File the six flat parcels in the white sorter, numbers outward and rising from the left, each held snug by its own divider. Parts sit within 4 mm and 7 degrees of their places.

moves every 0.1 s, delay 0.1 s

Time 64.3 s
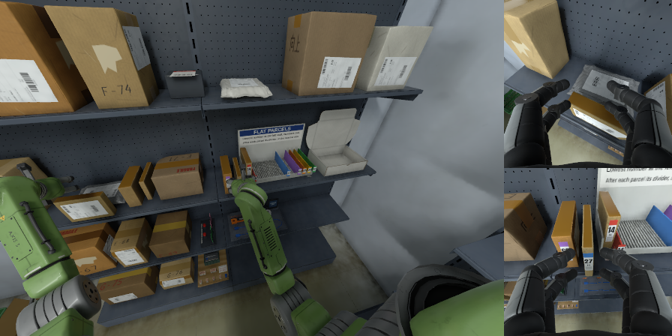C537 R490622386481550585597500522035t518474646i518526646m482526647r482475647e532641283 L325609360449558564578500562055t518535647i518465647m482465647r482535647e405612274 E486537

R501504509t500501500i500499500m500499500r500501500
R501505508
R501502505500499500500r500498501
R502500501m500501500
R502499499500500500500
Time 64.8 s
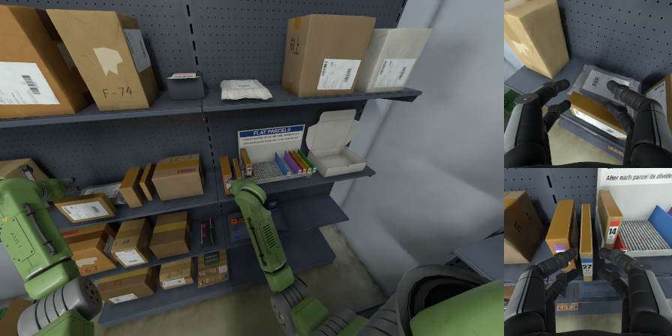C537 R490625391480550584597500523032t518476646i518524646m482524647r482476647e532641284 L325610360449558564578500562055t518535647i518465647m482465647r482535647e405613274 E486537

hold
hold
R501500501
R500501503
R500502504
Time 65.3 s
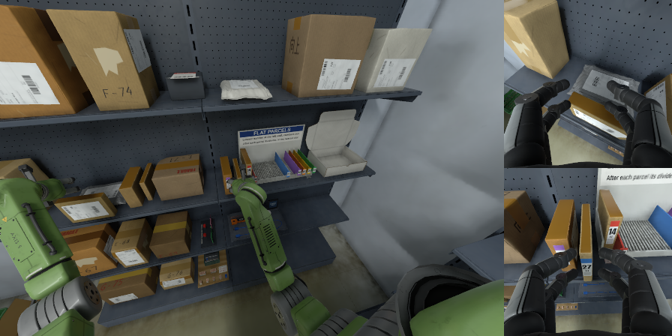C537 R490626391481550584597500523032t518476646i518524646m482524647r482476647e532641284 L325610360449558564578500562055t518535647i518465647m482465647r482535647e405613274 E486537

R500502504
R500502504
R500502504
R501502503
R501502503
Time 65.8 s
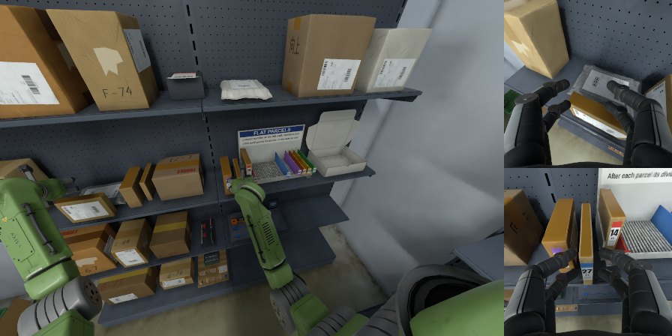C537 R489627394480550584597500523032t518476646i518524646m482524647r482476647e532640285 L325610360449558564578500562055t518535647i518465647m482465647r482535647e405613274 E486537

R500503504
R500503504
R501502504
hold
hold
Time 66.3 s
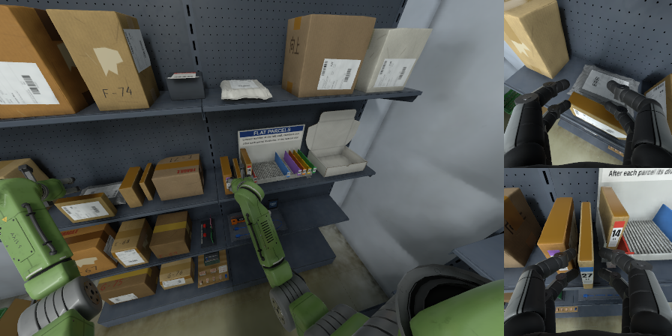C537 R489629396480550584597500523032t518476646i518524646m482524647r482476647e531640286 L325610360449558564578500562055t518535647i518465647m482465647r482535647e405613274 E486537

R501499499
hold
Rt500501500i500499500m500498500r500502500
Rt500504500i500496500m500495500r500505500
Rr500505500
Rt500504500i500496500m500495500r500505500
Rt500504500i500496500m500495500r500506500
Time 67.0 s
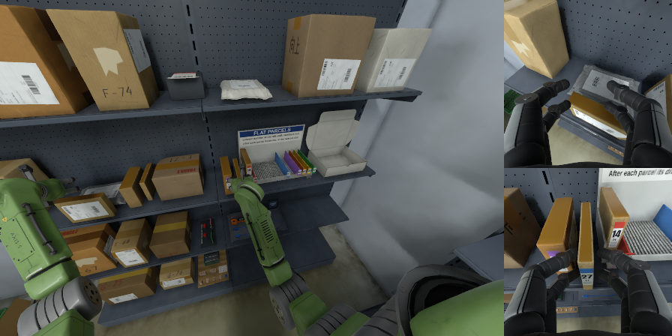C537 R489629396480550584597500523025t518479646i518521646m482520647r482480647e531640286 L325610360449558564578500562055t518535647i518465647m482465647r482535647e405613274 E486537

Rt500504500i500496500m500495500r500506500
Rt500504500i500496500m500499500r500501500
Rt500501500i500499500m500497499r500503499
Rt500504499i500494498m500492497r500509497
Rt500507497i500489496m500487495r500513495
Ri500490496
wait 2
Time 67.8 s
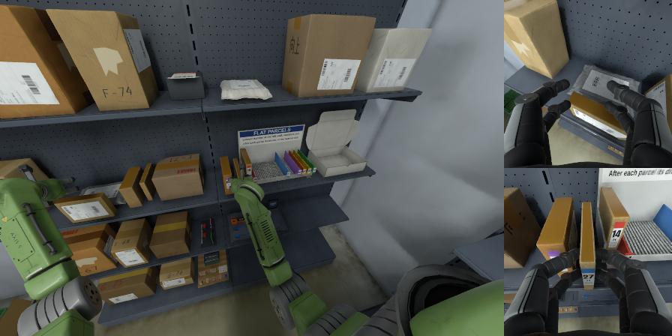C537 R489629396480550584597500523017t518484646i518517646m482517646r482484647e531640286 L325610360449558564578500562055t518535647i518465647m482465647r482535647e405613274 E486537

R502488498m500489496 L512500495499504499500
R503475497501499501500 L524502490498507499500
R505461495501498502500 L536505486497511498500
R507453492502498502500 L545508484496514497500
R510447491502498502500 L549512483495516497500
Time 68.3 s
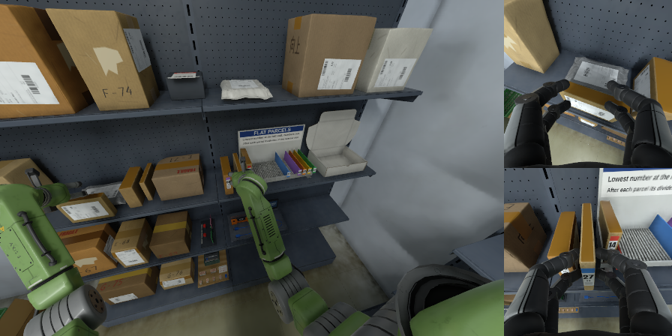C537 R490614394478548585597501525017t518484646i518517646m482517646r482484647e530636290 L339612355461562568586500550055t518535647i518465647m482465647r482535647e409619269 E486537

R512446492502497502500 L551515484494517498500
R515451496502497502500 L548517485494516498500
R520459500501498501500 L543517487495515497500
R525471504501498499500 L533513490496512497500
R529482508501499498500 L523508493496508498500
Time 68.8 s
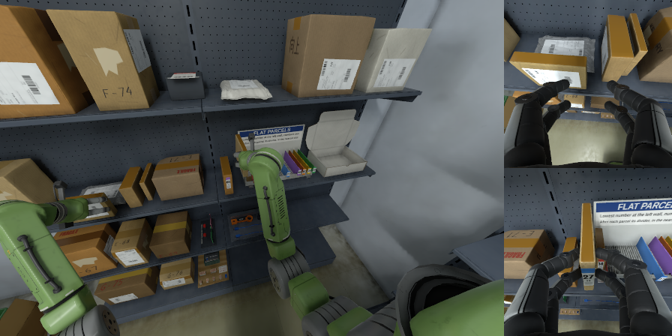C537 R499591394473546585596502529017t518484646i518517646m482517646r482484647e531626301 L362621348481569570597500526055t518535647i518465647m482465647r482535647e417627263 E486537

R534495513501501497500 L513504496498504499500
R538503517501502496500e516501511 Le501500500
R534513518500502496500
R527519518499502497500
R517528516498501499500
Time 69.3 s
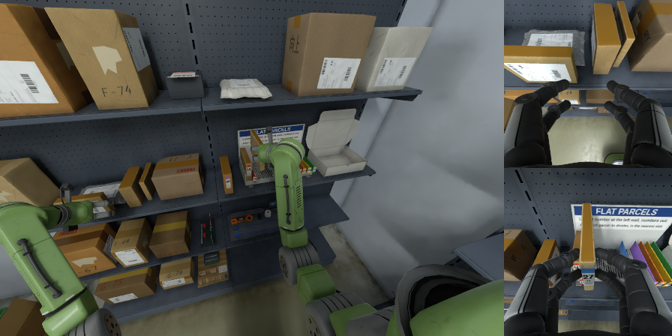C537 R516596404478549585596496527017t518484646i518517646m482517646r482484647e538626305 L365621347484570569597500523055t518535647i518465647m482465647r482535647e418626262 E486537

R508535514497500500500 L501499498
R500540512497499501500
R495540510497498501500
R495532507497499501500
R497521504498499501500
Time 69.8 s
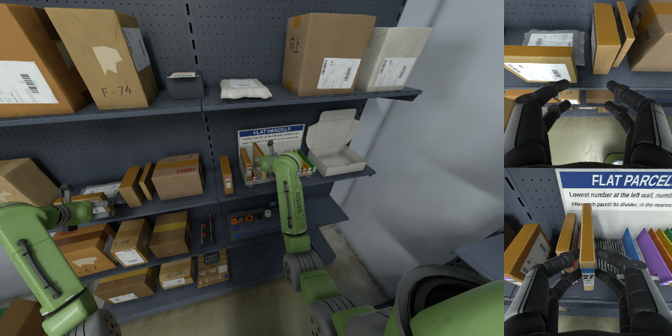C537 R515614410476553581596499529017t518484646i518517646m482517646r482484647e541631301 L365621347484570569597500523055t518535647i518465647m482465647r482535647e418626262 E486537

R498510501499499501500
R500502499
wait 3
R501499499
L500500499
hold
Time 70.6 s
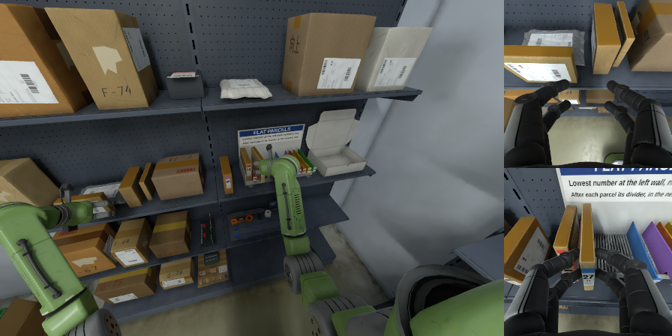C537 R515617410475554580595500530017t518484646i518517646m482517646r482484647e541632301 L365621347484570569597500523055t518535647i518465647m482465647r482535647e418626262 E486537

hold
hold
R496501499502500501500
R491504500
R491505500501501501500
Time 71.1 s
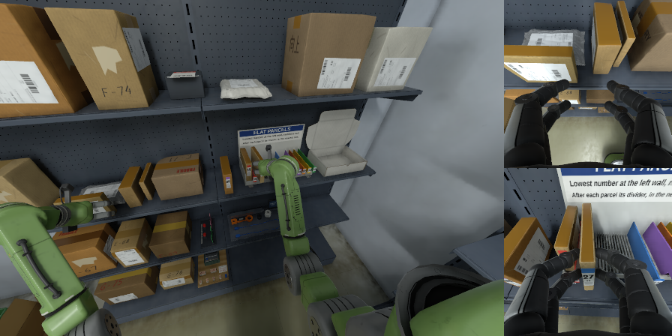C537 R512618411475553581596500530017t518484646i518517646m482517646r482484647e540632300 L365622347484570569597500523055t518535647i518465647m482465647r482535647e418626262 E486537

R495505501500501500500
R498506502498500500500
R500506503497500499500t500505498i500493497m500492497r500508497
R501503501498500499500t500502499i500498499m500497499r500503499
R501501499t500499500i500501500m500501500r500499500
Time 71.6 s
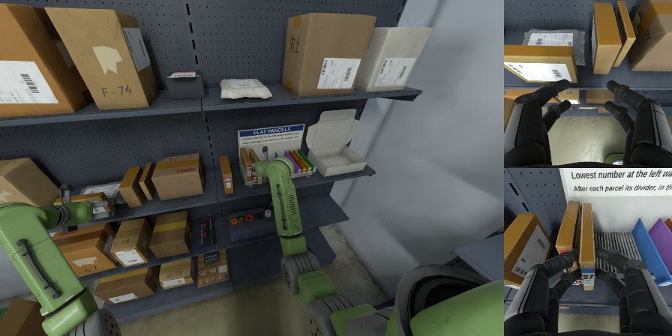C537 R511621412476555580596500529018t518483646i518518646m482517646r482483647e539631301 L365622347484570569597500523055t518535647i518465647m482465647r482535647e418626262 E486537

Rt500499500i500501500m500501500r500499500
Rt500498500i500502500m500502500r500498500
Rt500498500i500502500m500502500r500498500
Rt500496500i500504500m500504500r500497500
Ri500502500r500496500
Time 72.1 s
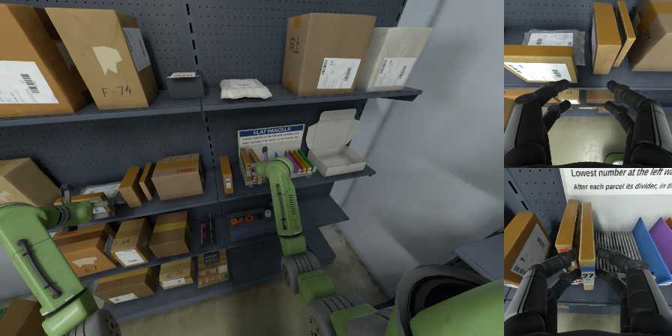C537 R511621412476556580596500529026t518479646i518521646m482521647r482480647e539632301 L365622347484570569597500523055t518535647i518465647m482465647r482535647e418626262 E486537

Ri500502500
Rt500499500
hold
hold
R502501496503500501500
R503502493507500503500
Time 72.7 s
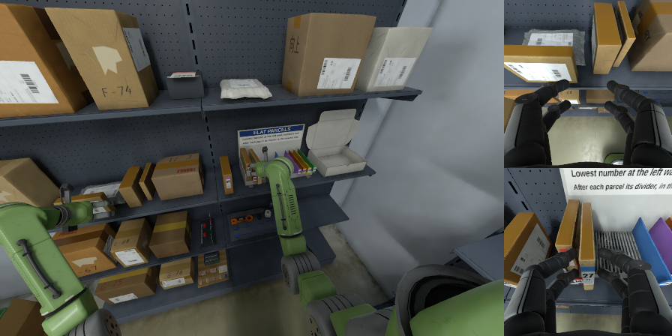C537 R511621412476554580596500529029t518477646i518522646m482523647r482477647e539633300 L365622347484570569597500523055t518535647i518465647m482465647r482535647e418626262 E486537

R505503489512500504500
R505502486515500504500
R506503484517500505500
R506504484518500505500
R506504486517500505500
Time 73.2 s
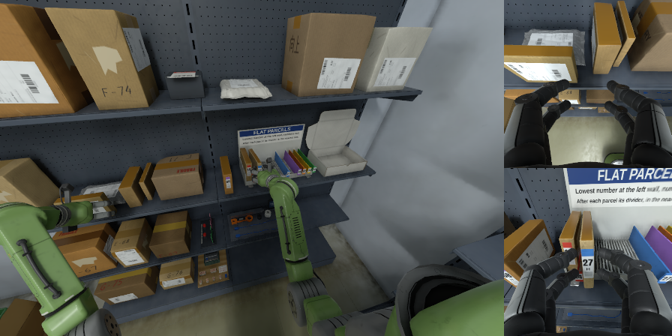C537 R513623405472526592596500529029t518477646i518523646m482523647r482477647e543644283 L365622347484570569597500523055t518535647i518465647m482465647r482535647e418626262 E486537

R505504488515499504500
R506503493511496503500 L501499500
R508502499508493503500
R511502503507490503500
R512502505507488503500
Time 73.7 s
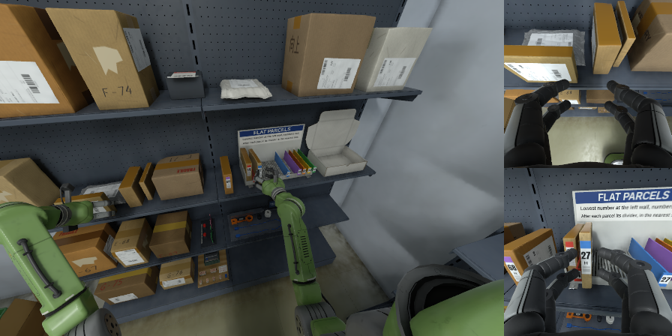C537 R517624403460508591592500540029t518477646i518523646m482523647r482477647e547648275 L365622348484570569597499523055t518535647i518465647m482465647r482535647e418626263 E486537

R512500505507489503500
R510500504506492503500
R505499506504495502500
R500498510502497501500
R496499515
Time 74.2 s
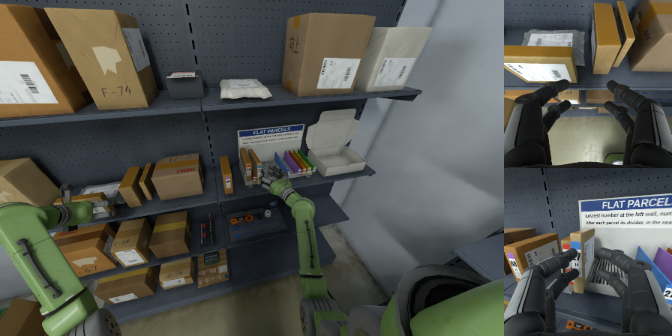C537 R519624408450500586586500550029t518477646i518523646m482523647r482477647e550647279 L365622347484570569597500523055t518535647i518465647m482465647r482535647e417626262 E486537

R495499518
R493499518
R491499515
R492500512
R495500510
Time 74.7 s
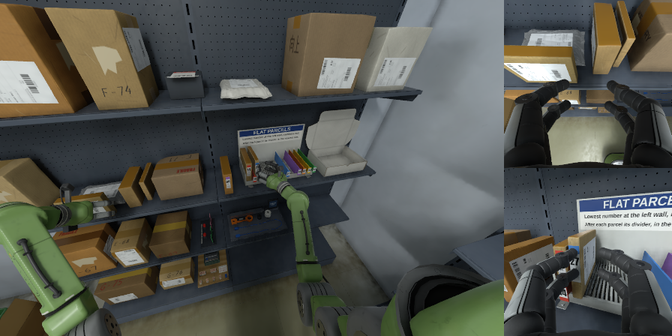C537 R515624416450500586586500550029t518477646i518523646m482523647r482477647e549644287 L365622347484570569597500523055t518535647i518465647m482465647r482535647e418626262 E486537

R497503506
R499505503
hold
R501501499
hold
